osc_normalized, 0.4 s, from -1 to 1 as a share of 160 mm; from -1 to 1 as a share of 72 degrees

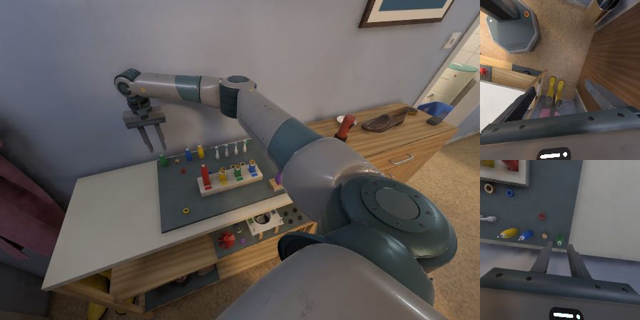R 757 -211 116, 0 0 -100, 41 91 0, 39. L 471 480 256, 0 0 -100, 0 100 0, 128. Base. Head -44 44. Camera 115 -55 599, 51 -50 -70, -70 -72 0

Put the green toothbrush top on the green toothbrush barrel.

[-0.010, -0.002, -0.162, 0.000, 0.000, 0.000, 0.39, 0.000, 0.000, 0.000, 0.000, 0.000, 0.000, -1.00, 0.000, 0.000, 0.000, 0.000, 0.000]
